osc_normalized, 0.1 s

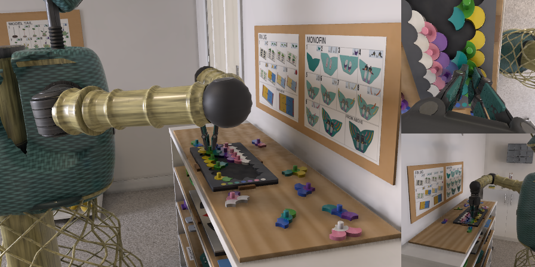R 531 -28 68, 0 0 -100, -96 29 0, 12. Base. Camera 330 -1420 479, 12 96 -26, 99 -13 -5

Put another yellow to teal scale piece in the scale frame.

[0.000, -0.001, -0.019, 0.000, 0.000, -0.014, 1.00, 0.000, 0.000, 0.000]
